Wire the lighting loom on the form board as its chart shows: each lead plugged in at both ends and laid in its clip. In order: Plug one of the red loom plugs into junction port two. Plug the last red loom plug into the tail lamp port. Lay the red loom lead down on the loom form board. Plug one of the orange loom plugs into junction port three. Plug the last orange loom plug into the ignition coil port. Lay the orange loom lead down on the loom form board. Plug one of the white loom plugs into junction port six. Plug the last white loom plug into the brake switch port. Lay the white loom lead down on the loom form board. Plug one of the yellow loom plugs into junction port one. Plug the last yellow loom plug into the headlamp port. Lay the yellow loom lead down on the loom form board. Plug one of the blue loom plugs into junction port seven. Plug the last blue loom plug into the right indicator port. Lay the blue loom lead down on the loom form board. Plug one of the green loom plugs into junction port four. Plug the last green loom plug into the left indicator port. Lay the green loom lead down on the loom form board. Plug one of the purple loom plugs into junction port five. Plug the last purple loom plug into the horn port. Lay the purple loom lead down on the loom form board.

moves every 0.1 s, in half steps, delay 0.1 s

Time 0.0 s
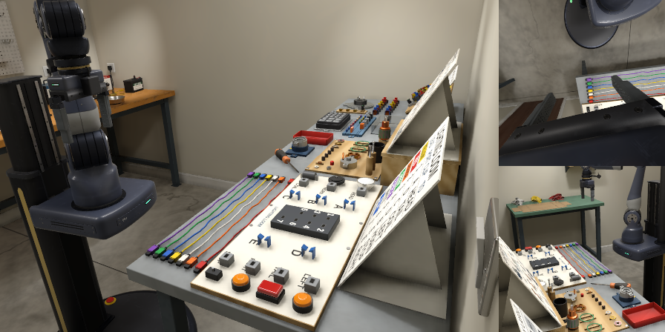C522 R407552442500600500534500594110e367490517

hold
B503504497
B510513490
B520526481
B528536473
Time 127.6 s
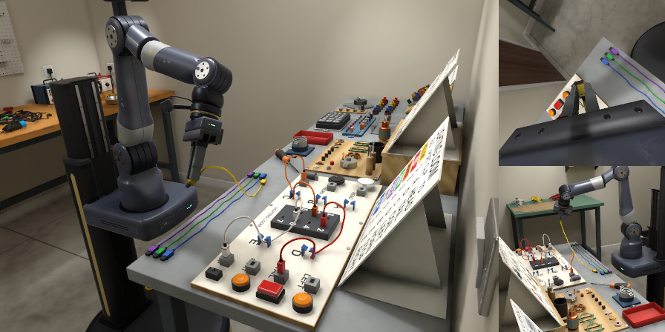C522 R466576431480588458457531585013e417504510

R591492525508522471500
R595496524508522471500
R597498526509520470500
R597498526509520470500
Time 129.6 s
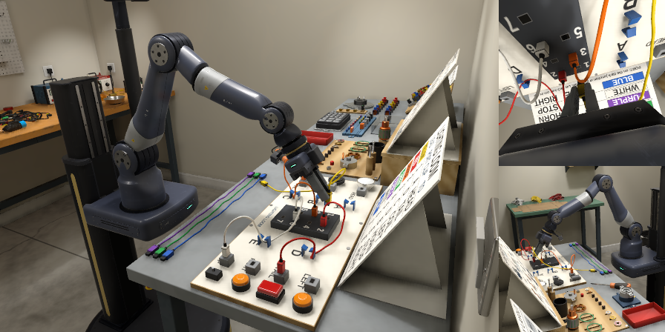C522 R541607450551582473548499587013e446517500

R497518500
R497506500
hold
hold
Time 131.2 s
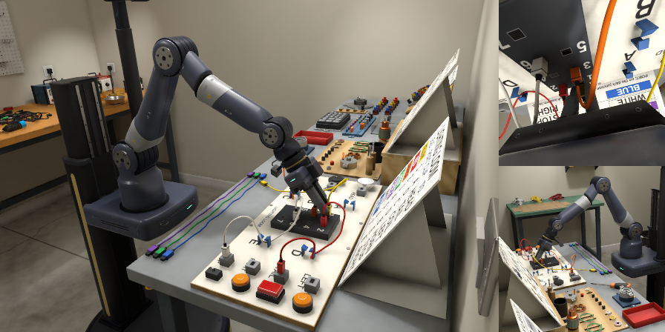C522 R541613450551582473548500588013e448519499

R500512500
R500516500
hold
hold
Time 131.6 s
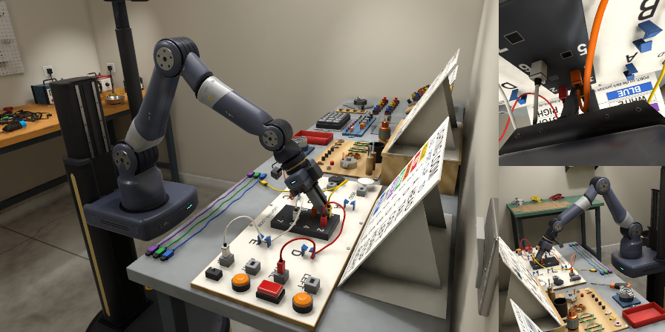C522 R541614450551581472548500588013e449519499

hold
R500518500
R502524499
R502528499
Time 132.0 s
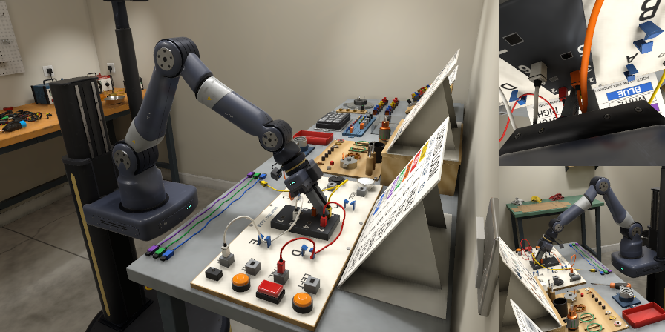C522 R541615450551581472548500588013e449519499

R503532498
hold
hold
hold
hold
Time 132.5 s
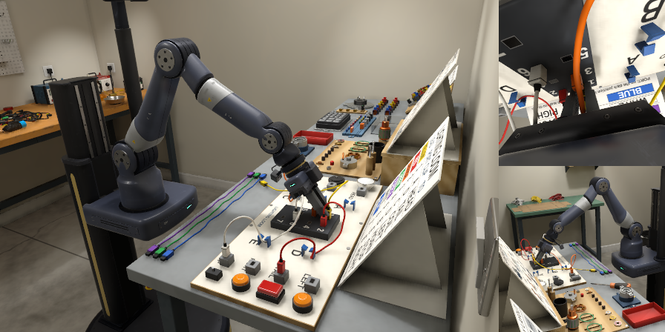C522 R541616450552581472548499588013e450520498

hold
R503524498
R502514499
R499504498
R497500500
R497498500
hold
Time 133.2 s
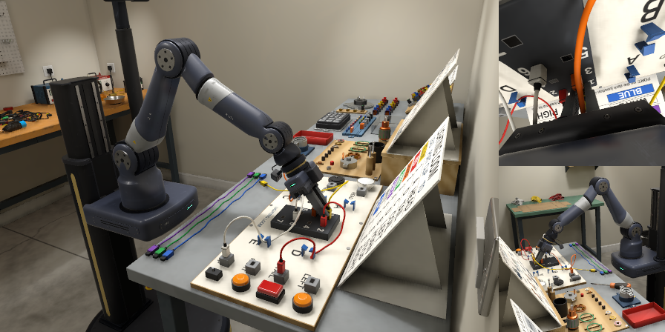C522 R541616450551582472548499588013e449520499

hold
R498496501500500500510
hold
hold
R497500500
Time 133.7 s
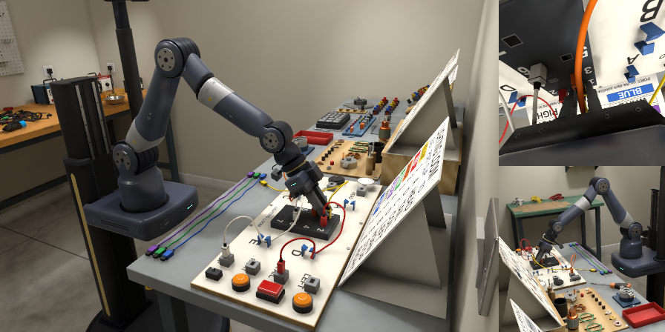C522 R541615450551582473548499588023e449519499

R490486503
R477460510
R464438526505502503540
R457434542513508507540
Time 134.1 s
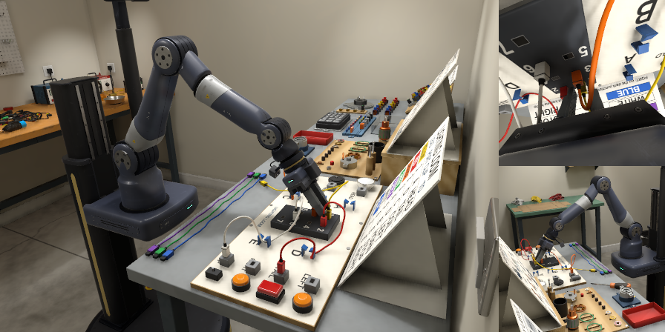C522 R539612451551582473548499588023e446517500

R458446551520512512538
R467466554525514516500
R474478554528514519500
R475484553528514519500
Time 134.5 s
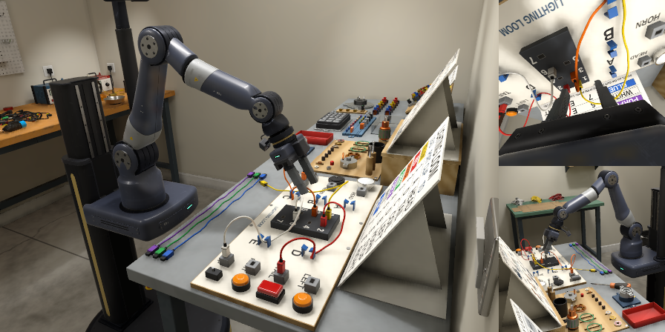C522 R530600463540590482557491582059e437511507

R475484553528516519500
R475484553529516518500
R475484555529516518500
R475484553526514517500
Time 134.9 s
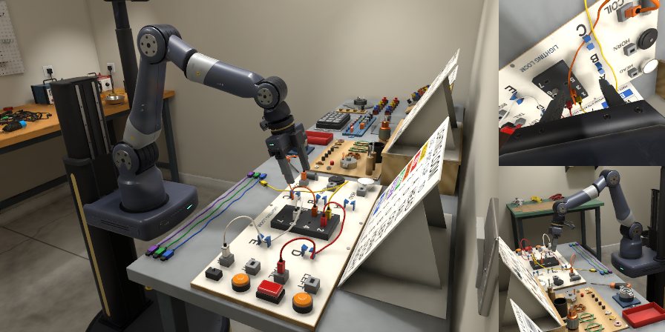C522 R525597473528596496566484573066e437511508

R475484553526514517500
R477482554529516518500
R477482554529516518500
R475484553529514518500
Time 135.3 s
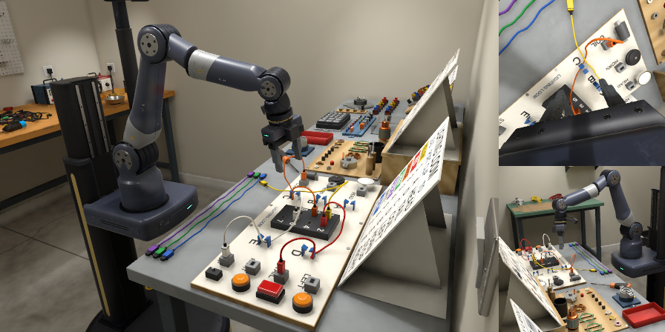C522 R520593485515598514576479561066e437511508

R475488553529514518500
R477492551528514519500
R477496549528514519500
R479502545528516516500
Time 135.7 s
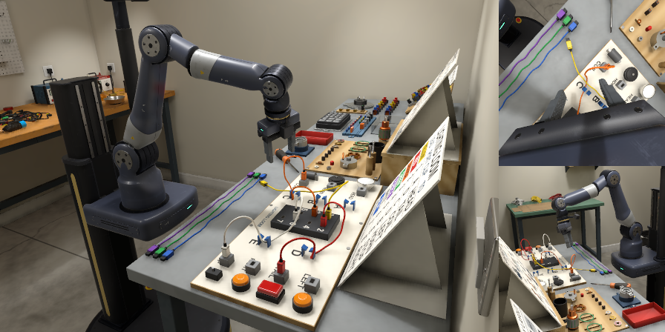C522 R515591497504594533585479548066e438511508

R479510545528516516500
R478516543528516519500
R479520542528516519500
R480528539529516518500
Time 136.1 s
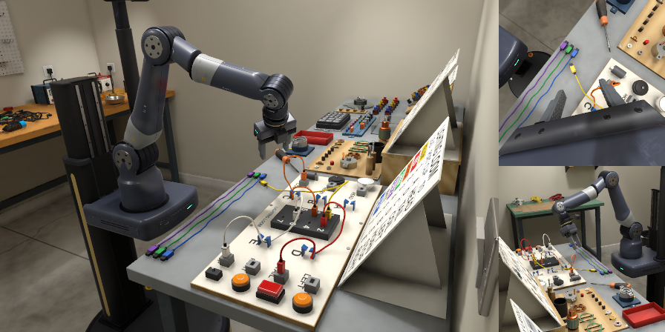C522 R511593506497586552593483533066e440512507

R480532536528514516500
R480534536528514516500
R482536535528514516500
R483540534526514517500
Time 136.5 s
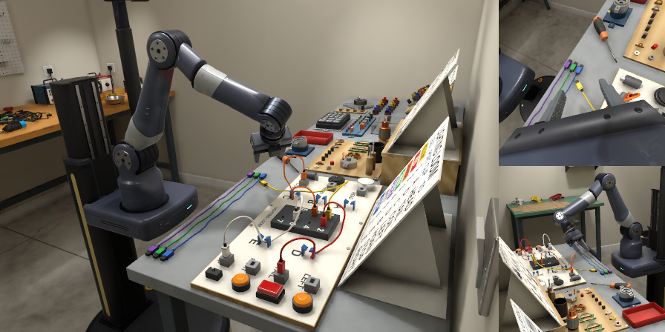C522 R507600515494572569597490520066e444515504

R487540528522512515500
R492542522516510510500
R496534511509506505500
hold
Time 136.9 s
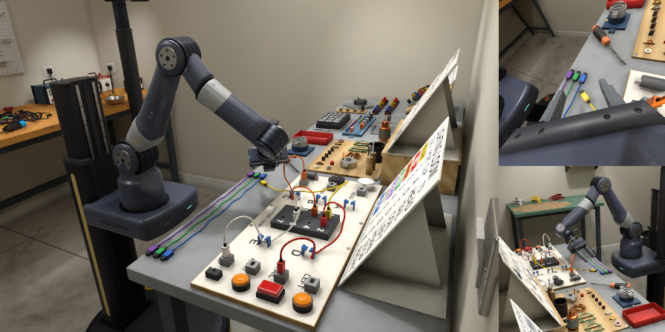C522 R505609521493559581600498510066e450519501

R498502501
hold
hold
hold
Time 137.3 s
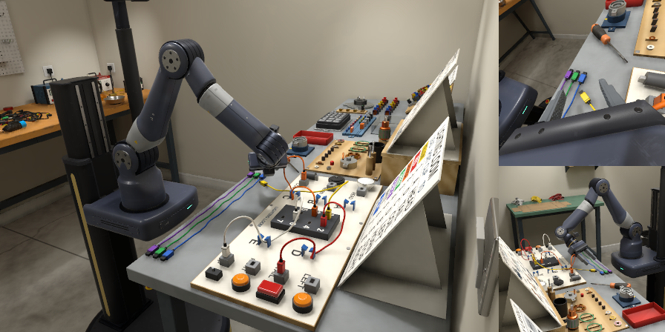C522 R505611522494557582600499509066e452521500

R497506500500490500460
R496516501499478498460
R497524502497470500460
R494526502497466500468
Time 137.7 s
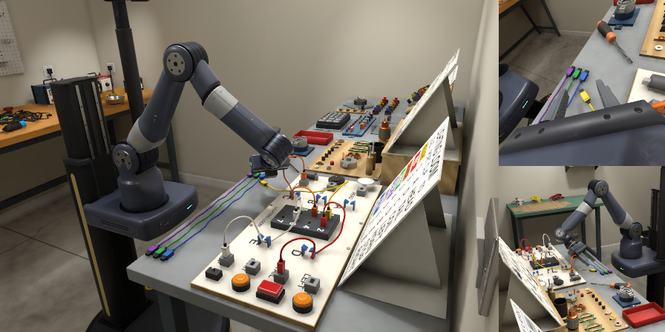C522 R504615522483558579597499522046e456524500

R494524502500466500500
R496524501500470500500
R497524502499476498500
R495522504499484498500
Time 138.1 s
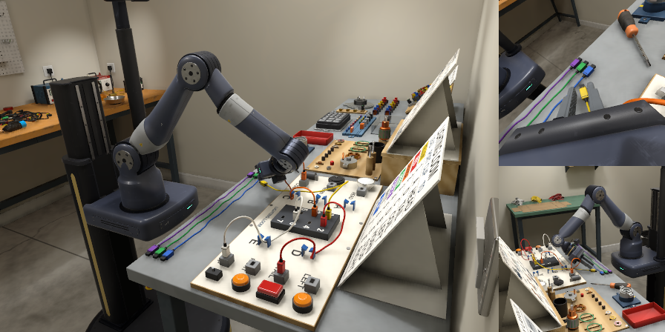C522 R504620522466559573590499543023e464530501

R495522504
R496520501500498500500
R496510501
hold
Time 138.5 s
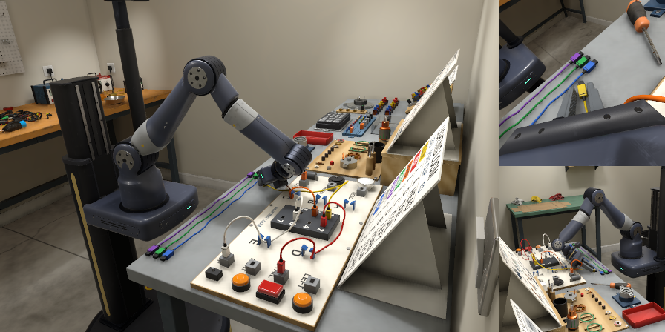C522 R503624523463559572588499547023e466532501

hold
R499500498500500500477
hold
hold
hold
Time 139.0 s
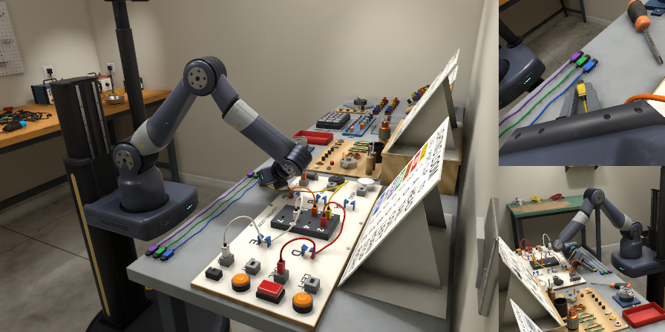C522 R503624523463559572588499547014e466533501

hold
R498498501
hold
hold
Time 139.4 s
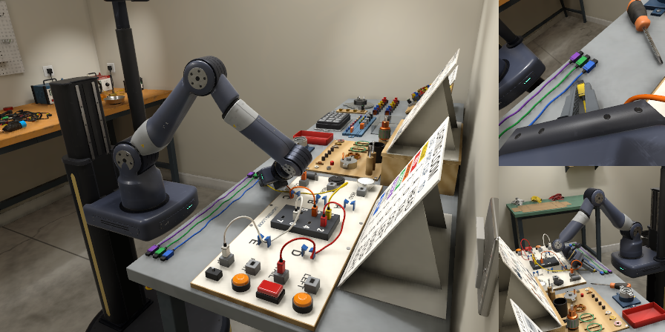C522 R503624523463559572588499547013e466533501

hold
R499468498493498495500
R500436497489496489500
R505414493485494484500
R513404490481492482500
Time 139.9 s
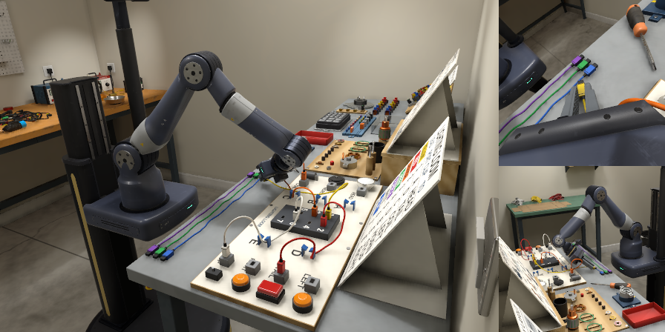C522 R504618523464563569588497548013e462528503

R517400489479490481500
R517400489479490481500
R518400488479490481500
R520400487478492479500
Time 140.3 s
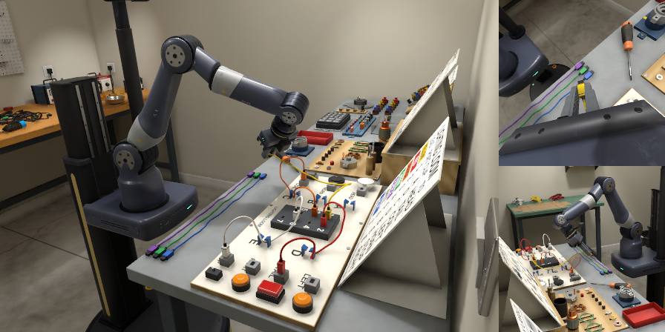C522 R508594520471579554583492555013e447515511

R526404485478492479500
R535408480477490477500
R550420473477488477500
R565432466476490476500
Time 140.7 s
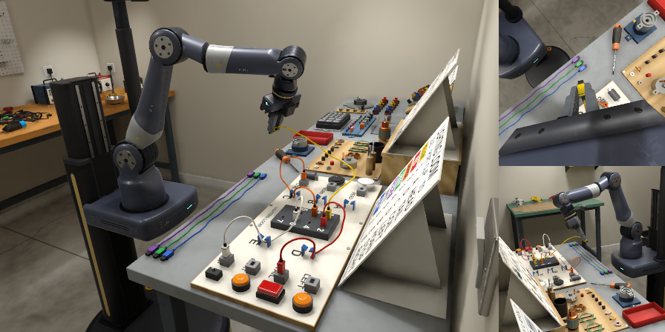C522 R513576517481590540578489562013e443513513

R581452461476490476500
R590468459477490477500
R598482456477490477500
R599492455479490476500
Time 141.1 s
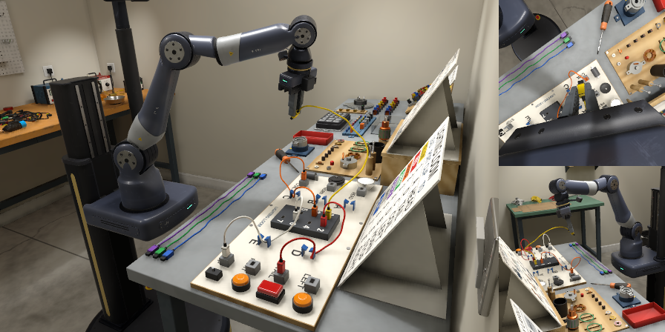C522 R530564509495597522571488570013e451517513

R602500455479490476500
R602508455477490477500
R595524458477490477500
R581542461476490476500
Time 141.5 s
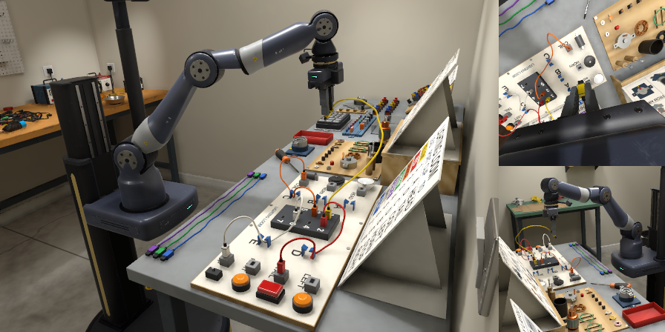C522 R553564500510599506563489576013e467531511

R566562468475490474500
R550578476475490474500
R534592481476490476500
R520598487479490476500
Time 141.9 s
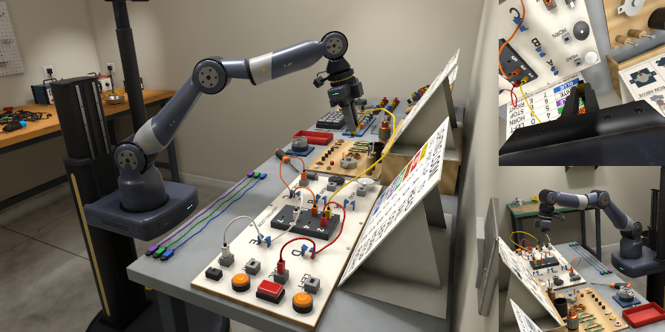C522 R568576493528595489556493582013e469533513

R514600492480490478500
R509596493482492481500
R506584495487494487500
R502572496492496493500
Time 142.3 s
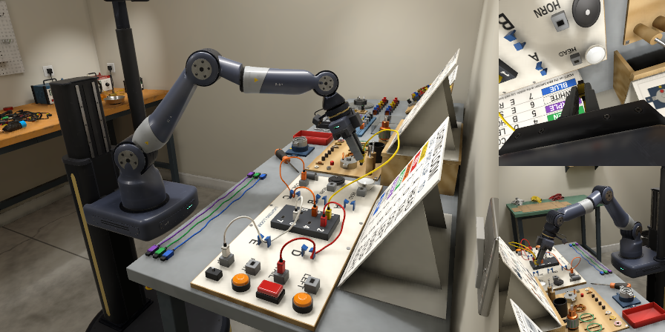C522 R573597491543587478550498587013e465528515

R499554498
R497540500499500498500
R496522501
hold
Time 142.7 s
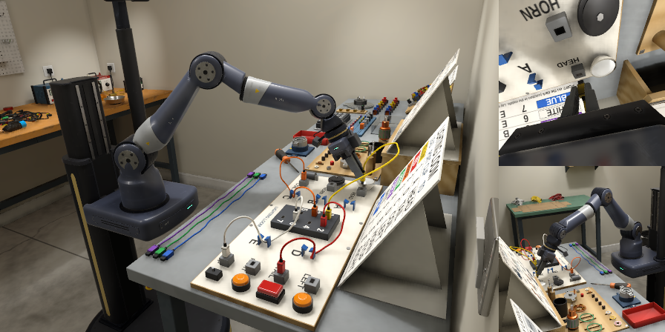C522 R574610490547585475548499588013e467531515

hold
hold
hold
hold
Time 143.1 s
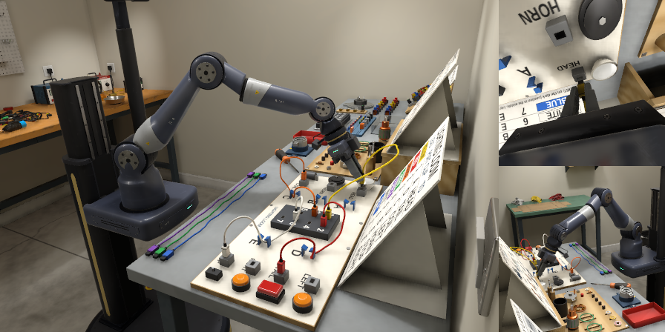C522 R574611490547585475548499588013e468531515

hold
R496496498
hold
hold
hold
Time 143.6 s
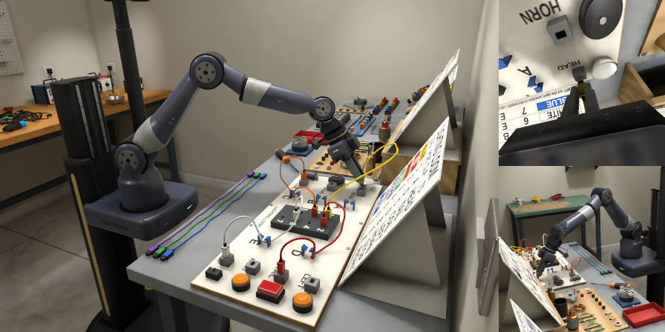C522 R573611490547585475548499588013e467531515

R497504500
R499510498
R499512498
R497510500
R497512500
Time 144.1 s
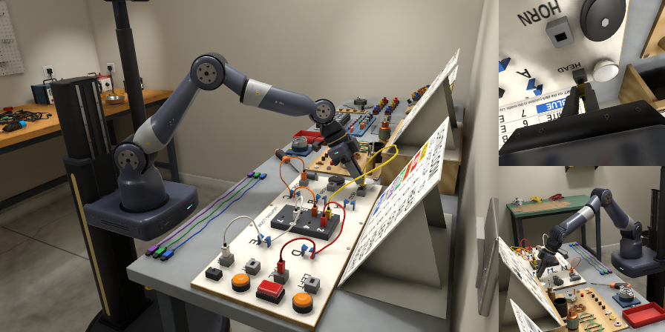C522 R574613490546585475548499588013e468532515

R499516498
hold
R499514498
hold
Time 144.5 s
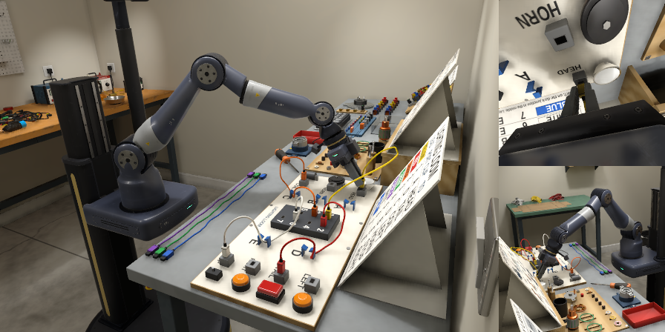C522 R574614490547584475548499588013e468532515

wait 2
R499518498
R500524497
R502528496501500502500
R502532496
R502532496
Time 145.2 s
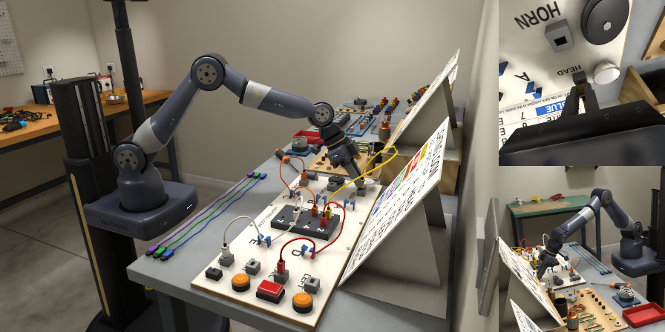C522 R574615490548584475548499588013e469532515

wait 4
R502522496
R500512497
R498502497
R496498498
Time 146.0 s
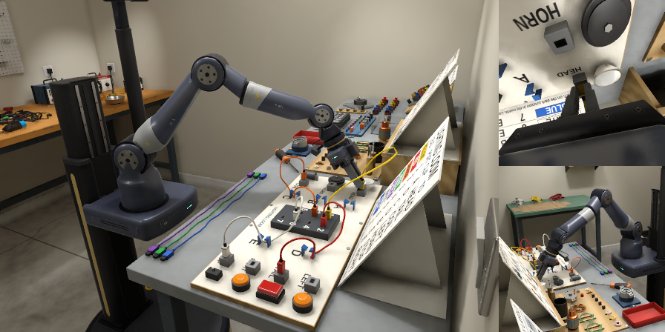C522 R574616490547584475548499588013e469532515

R496496498
hold
hold
hold
R496496498500500500510
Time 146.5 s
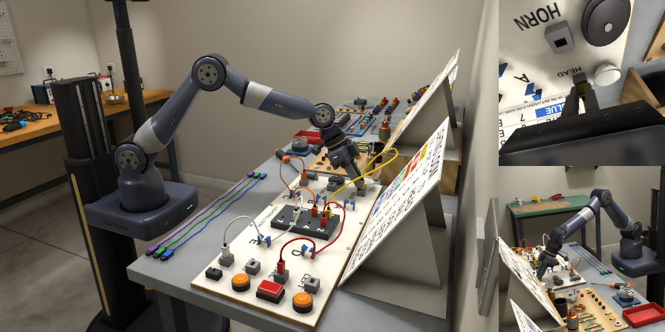C522 R574616490547585475548499588013e469532515

hold
hold
hold
R491482505
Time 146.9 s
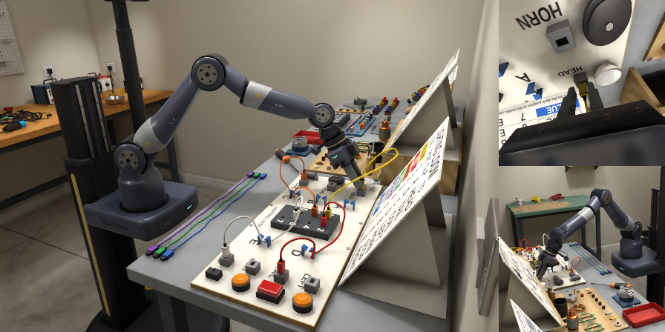C522 R573615490547585475548499588023e469532515

R479454512
R462430517505504496536
R449420520512512493500
R445426518519520492500
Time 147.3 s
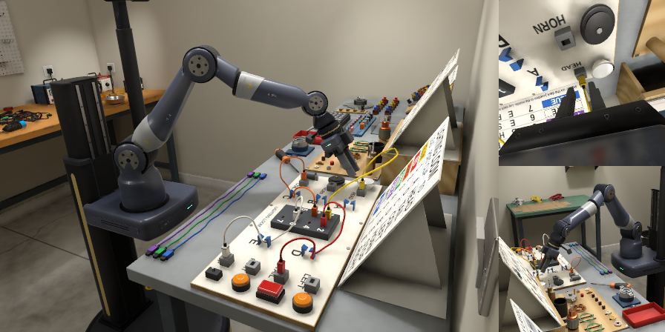C522 R568605493548585476550496586031e463526516

R450442514524522491500
R453454512525524490500
R455456510524526489500
R458458508524526489500
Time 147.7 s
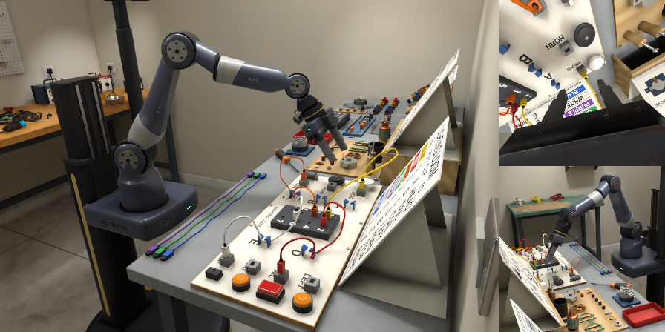C522 R557592496550585483563478574059e450516517

R458456505527526489500
R461456503527526489540
R466454499527524489540
R471452495526524487540
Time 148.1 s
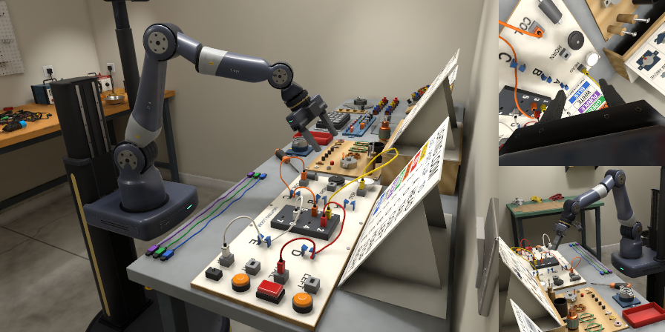C522 R549583497555583489573459554070e438510517

R471450490524524489535
R474450487525524490500
R479448483525526490500
R484446480524526489500
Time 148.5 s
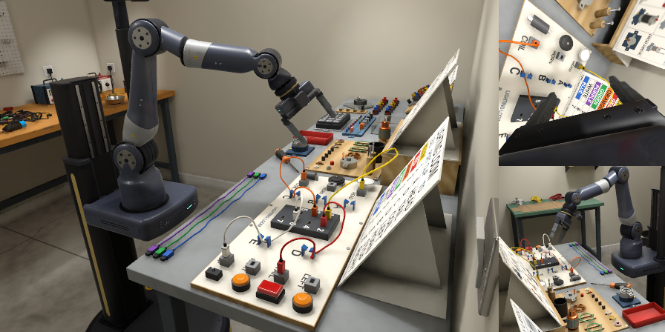C522 R543572495560580494577444530106e428506517

R484444477526526487500
R486446476526524487500
R486446476524524489500
R488454479521522491500
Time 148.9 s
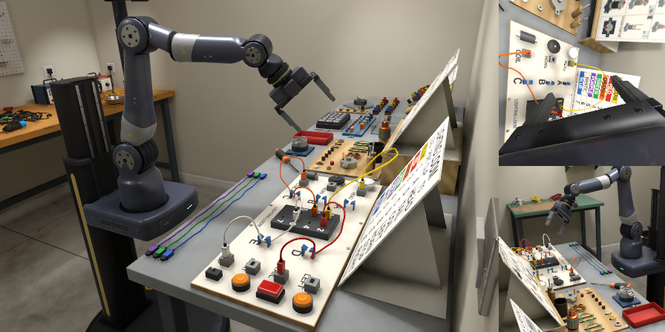C522 R540560490566575497575434504110e422505517

R491462482517516492500
R494478489512510496500
R496490495
hold
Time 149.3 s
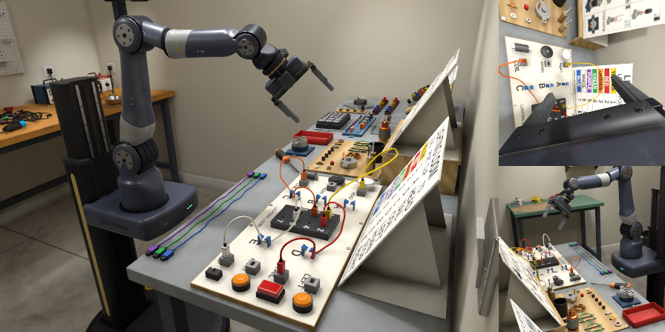C522 R539554487569572498571431488110e419504517

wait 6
R500500500
hold
hold
hold
R518500484501504504500
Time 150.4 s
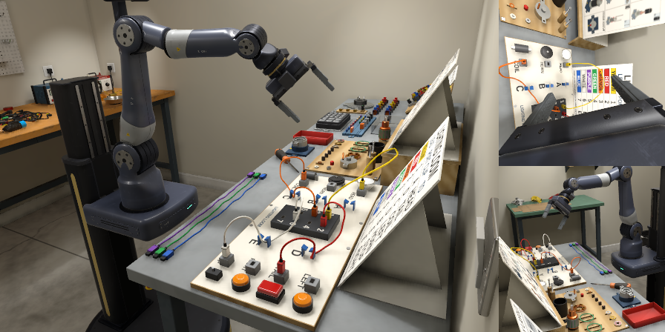C522 R539554487569572498572431488110e419504517

R538500467505508509500
R555504454507510515500
R563502448509512518500
R563504448509512518500
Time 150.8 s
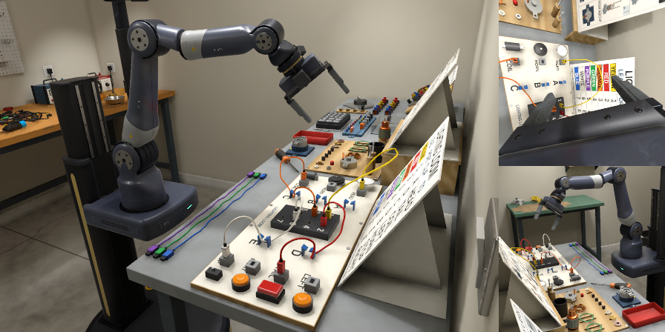C522 R548554480563578497576438482110e430507513

R557502453507510515500
R543500464504508512500
R530498474503506508500
R514496486501504502500
